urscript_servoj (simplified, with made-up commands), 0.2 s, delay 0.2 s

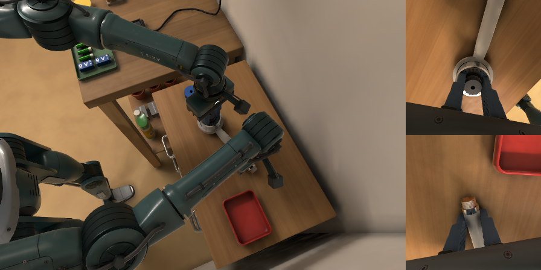R joints 63 7 -45 34 43 -87 -89, 620 -175 16, 0 2 -100, -96 -27 0, 23. L joints 78 -12 -93 26 -95 79 148, 580 -30 53, -1 0 -100, -95 -31 1, 26. Torso joints 505. Base. Camera 472 -304 636, 11 37 -92, 92 -38 -5
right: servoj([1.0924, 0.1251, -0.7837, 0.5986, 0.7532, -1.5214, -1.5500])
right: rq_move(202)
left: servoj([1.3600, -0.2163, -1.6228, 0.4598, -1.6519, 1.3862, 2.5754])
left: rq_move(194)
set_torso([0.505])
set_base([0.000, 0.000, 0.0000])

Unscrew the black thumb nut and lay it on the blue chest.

right: servoj([1.0885, 0.1299, -0.7820, 0.6036, 0.7534, -1.5165, -1.5520])
right: rq_move(252)
left: servoj([1.3598, -0.2120, -1.6218, 0.4692, -1.6550, 1.3877, 2.7841])
left: rq_move(252)
